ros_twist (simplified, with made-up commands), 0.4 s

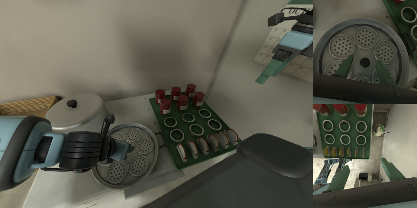R 320 -493 325, 7 1 -100, 13 -99 0, 80. L 419 0 76, 36 -33 -87, -68 -73 0, 58. Base. Camera 178 -34 494, 67 -30 -68, -41 -91 0

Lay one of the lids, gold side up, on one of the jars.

right_twist: {linear: {x: -0.045, y: -0.023, z: -0.176}, angular: {x: 0.17, y: -0.46, z: 1.02}}
right_gripper: {position: 0.080}
left_twist: {linear: {x: 0.017, y: 0.021, z: 0.108}, angular: {x: 0.03, y: 0.03, z: 0.00}}
left_gripper: {position: 0.058}
cmd_vel: {linear: {x: 0.000, y: 0.000}, angular: {z: 0.000}}
